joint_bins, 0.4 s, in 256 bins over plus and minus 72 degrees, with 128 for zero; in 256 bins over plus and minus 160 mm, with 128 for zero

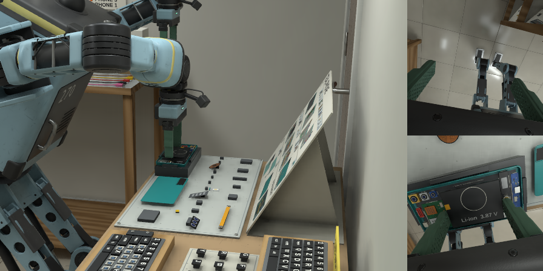R joints 134 33 -112 119 -84 72 83, 422 -124 907, 0 0 -100, -2 -100 0, 77. L joints 141 57 -77 131 122 -105 80, 329 231 1105, 0 0 -100, 0 -100 0, 110. Torso joints 399. Base. Camera 757 -1616 1405, -16 94 -29, 98 17 1

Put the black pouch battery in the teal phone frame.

127 127 128 128 127 128 128 167 128 128 128 128 128 128 128 255 128 128 128 128
